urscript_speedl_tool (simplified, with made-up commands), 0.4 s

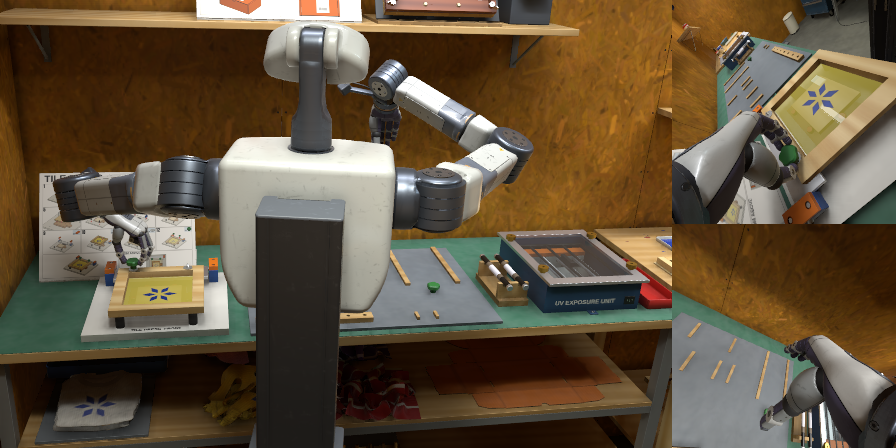R 120 463 1747, 0 100 0, 5 0 100, 96, tips 15 -12 123, 21 106 124, 4 106 125, -13 107 122, -28 104 102. L -503 767 1699, 1 100 1, -100 1 3, 29, tips 16 -24 124, 24 -68 125, 6 -68 125, -10 -43 56, -22 -42 51. Base. Camera 869, 1 36 93, 100 -4 0

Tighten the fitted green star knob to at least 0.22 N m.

right: speedl(in_tool([0.000, 0.000, 0.000, 0.00, 0.00, 0.00]), a=5)
right: rq_move(0)
right: set_thumb([0.000, 0.000, 0.000])
right: set_index([0.000, 0.000, 0.000])
right: set_middle([0.000, 0.000, 0.000])
right: set_ring([0.000, 0.000, 0.000])
right: set_little([0.000, 0.000, 0.000])
left: speedl(in_tool([0.000, 0.000, 0.002, -0.01, 0.00, -0.61]), a=5)
left: rq_move(141)
left: set_thumb([-0.001, 0.032, 0.003])
left: set_index([0.001, -0.025, 0.002])
left: set_middle([0.000, -0.027, 0.002])
left: set_ring([0.000, 0.004, 0.008])
left: set_little([-0.001, 0.002, 0.006])
set_base([0.000, 0.000, 0.000])
